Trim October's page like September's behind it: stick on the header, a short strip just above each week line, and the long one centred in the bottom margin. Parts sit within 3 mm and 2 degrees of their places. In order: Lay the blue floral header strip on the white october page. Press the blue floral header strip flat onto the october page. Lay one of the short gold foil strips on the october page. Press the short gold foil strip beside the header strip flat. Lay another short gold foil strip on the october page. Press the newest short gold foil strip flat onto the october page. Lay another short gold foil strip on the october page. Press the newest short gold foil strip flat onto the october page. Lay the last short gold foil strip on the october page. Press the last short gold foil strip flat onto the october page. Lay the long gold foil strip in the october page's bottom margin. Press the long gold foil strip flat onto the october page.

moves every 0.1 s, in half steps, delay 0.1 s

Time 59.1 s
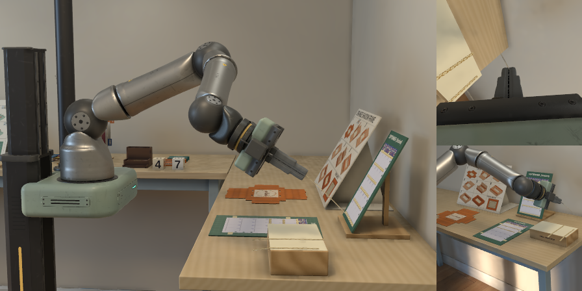C507 R545547534583549474547413486000e498488635

R476504547495536493500e496494601
R477504549498538496500e491498605
R477504549500538500500
R476502547502538504500
R477502549504536505500
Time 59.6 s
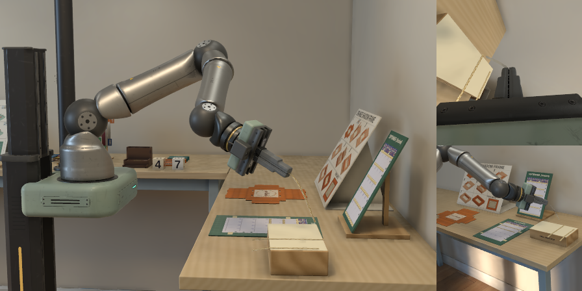C507 R538548547572543446534410474000e496485662

R479502548507536506500
R478502546509536507500
R478504546510536509500
R478504546510536509500
R480502547511536506500
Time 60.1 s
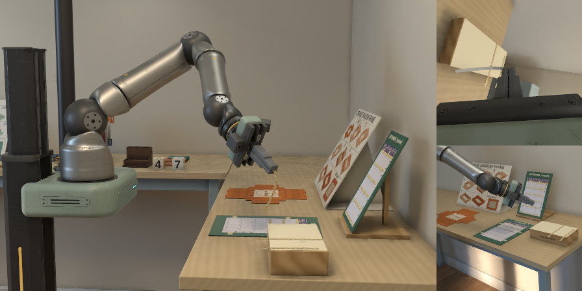C507 R532549560547551428528414457000e484477680

R478502546511536506500
R478504546510536504500
R478506546510536503500
R481512549510536503500
R486528549508536503500
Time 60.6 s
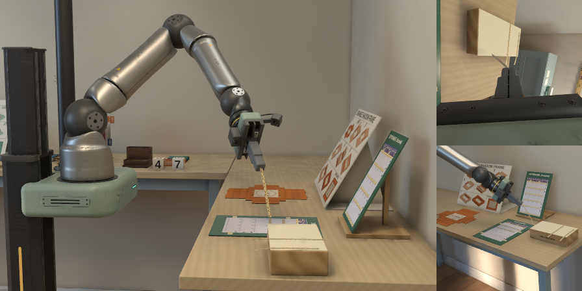C507 R526550573519560423514420441000e473465682

R495542550505534502500
R499550546503530501500
R502550542502524499500
R506542545502516499500
R505530550501510502500
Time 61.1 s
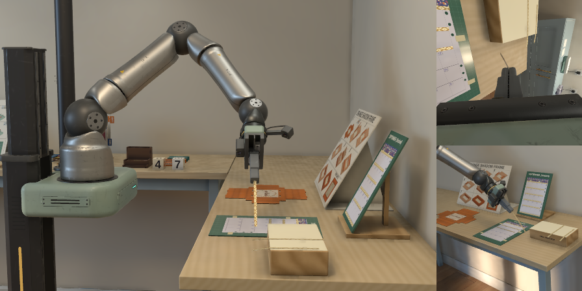C507 R524561587496564423496423436000e476471686

R505522550
R505520548
R504520542
R503518533
R503510518
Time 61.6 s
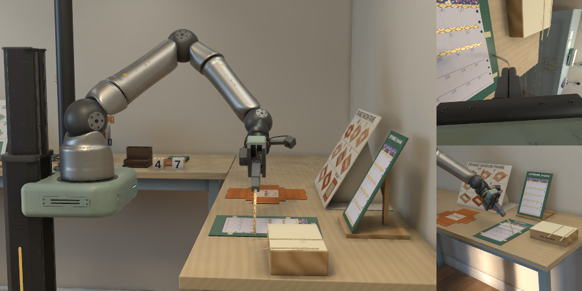C507 R525568600492564424494423436000e476476693

R502502506
hold
hold
R500506511
R503514523
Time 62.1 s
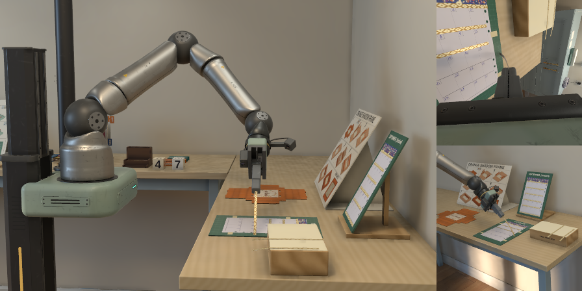C507 R526569602492564424494423436000e475477694

R505520533
R504524535
R504526535
R502528532
R501530530
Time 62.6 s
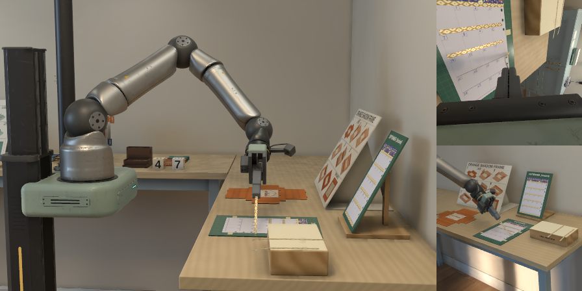C507 R526574610492564424494423436000e475480698

R503530529
R504528524
R503524518
R502524516
R502524514
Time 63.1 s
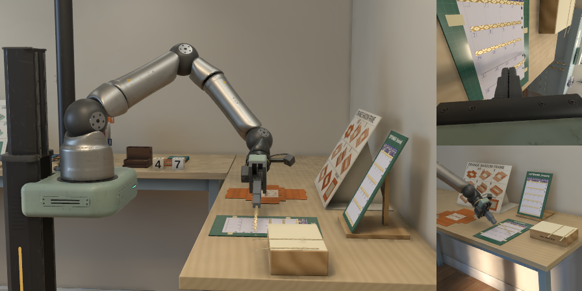C507 R527582617492564424494423436000e476486702

R500520511
R500516506
R501514502
R500510500
hold
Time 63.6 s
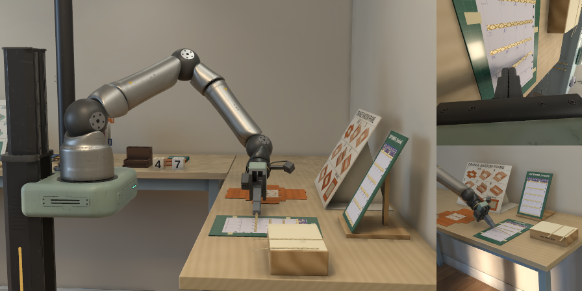C507 R527587620492564424494423436000e477490703

R500502500
hold
hold
R501498502
R500498504
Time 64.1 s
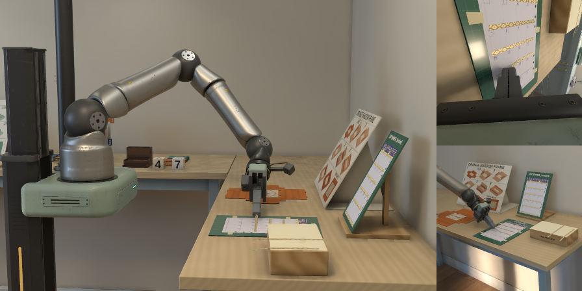C507 R527588620492564424494423436000e477490703

R499500503
R499500498
hold
hold
hold
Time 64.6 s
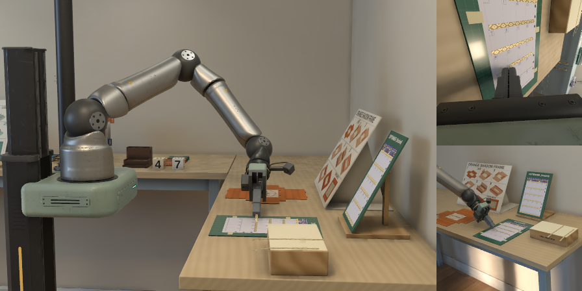C507 R527588620492564424494423436000e477490703

R500500500500500500513
hold
hold
hold
R502500504
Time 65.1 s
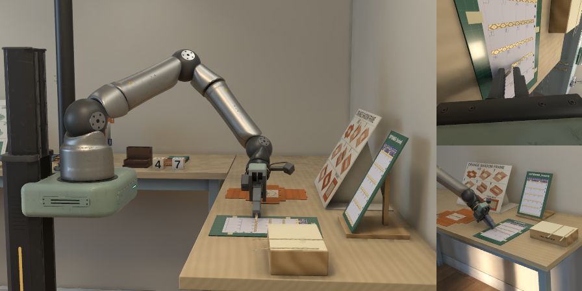C507 R527588620492564424494423436013e477490703

R501500508
R502500514
R501498519
R502496516
R502490510
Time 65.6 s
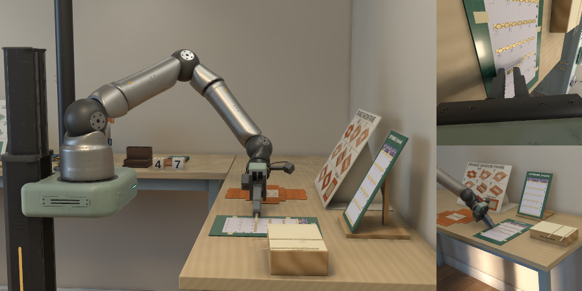C507 R527588623492564424494423436013e476490704

R500490504
hold
hold
hold
R499504481493500499500
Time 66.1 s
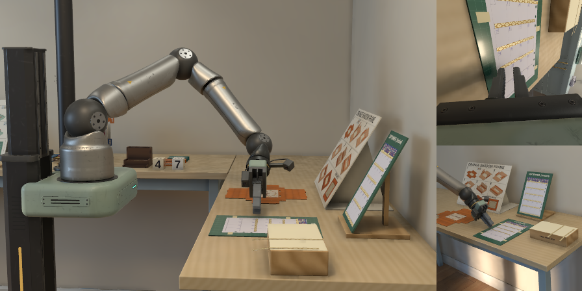C507 R528586624492564424494423436013e475489705

R498508464487500499500
R498514475490500502500
R499516492
R500504500
R500492496
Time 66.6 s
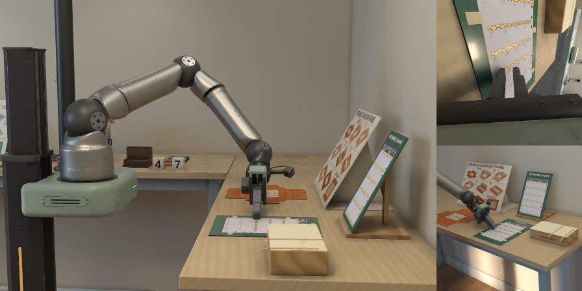C507 R527588619492559420494419442012e477495706

R499492481
R496498469
R497508477
R500512494
R500502500
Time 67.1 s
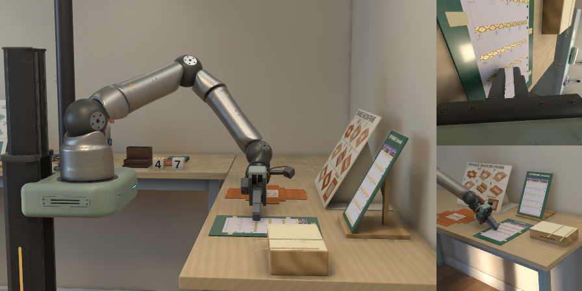C507 R527588615492559420494419441012e478494704

R501492497
R499492483
R496498469
R497508477
R500512494
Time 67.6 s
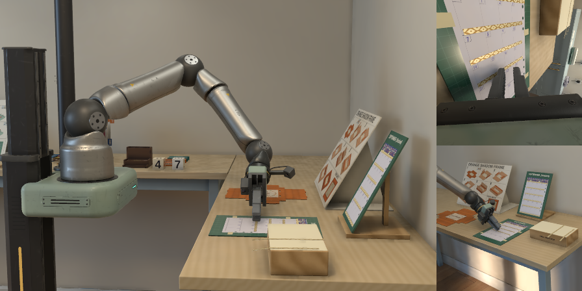C507 R526588610492559420494419441013e479494703

R500502500
R500492496
R499492481
R496498469
R497508477
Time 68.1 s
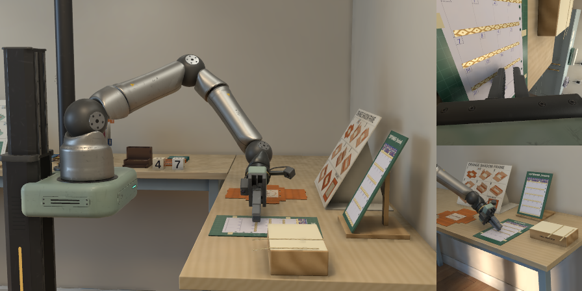C507 R526587607492559420494419441013e480494702

R500512494
R500502500
R499492498
R498492484
R496498469
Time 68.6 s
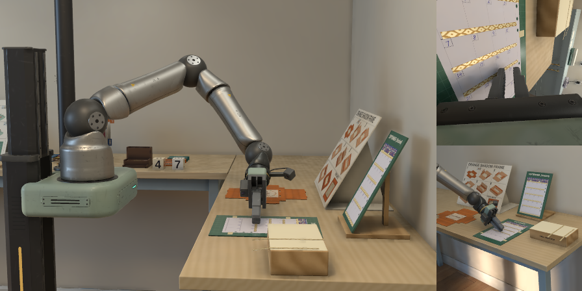C507 R526587605492559420494419441013e482494700

R498508475
R500512494
R501502502
R499492498
R498492484
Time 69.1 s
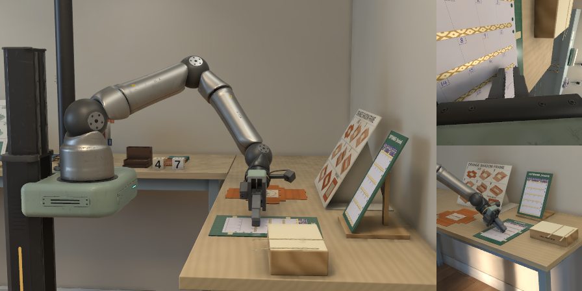C507 R526588601492559420494419441013e484495698

R497498471
R499508477
R499512492
R500502500
R498492496
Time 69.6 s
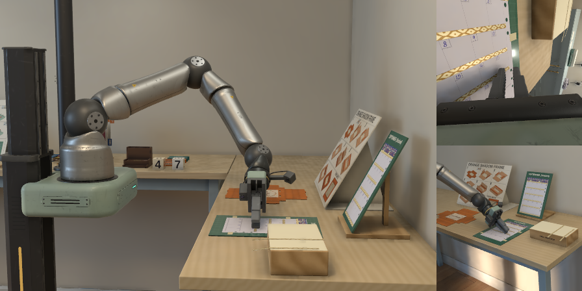C507 R525588597492559420494419441012e485495696

R497492482
R496498469
R499508477
R501512493
R500508500
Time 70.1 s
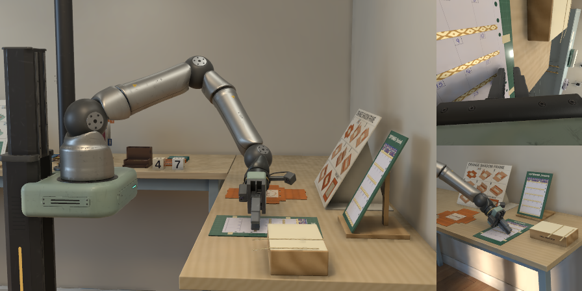C507 R525588592492559420494419441012e487495694

hold
hold
R499486498500496500500
R500466496502490499500
R498442490506480500500
R495434483509470501500
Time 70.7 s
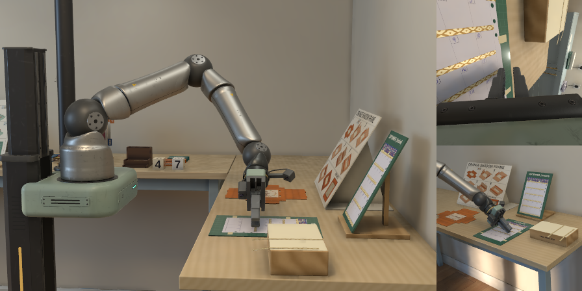C507 R525583591496560420497420440013e484489694

R493440473509466501500
R493454466506464500500
R490474454504464500500
R489488446503464501500
R488498440503464501500
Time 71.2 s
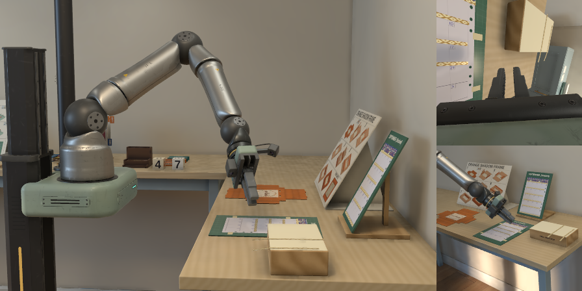C507 R523571583519565426516424437013e479477689

R486502439503464501500
R485502437502464499500
R487502436500464500500
R487502438499464498500
R487502438499462498500
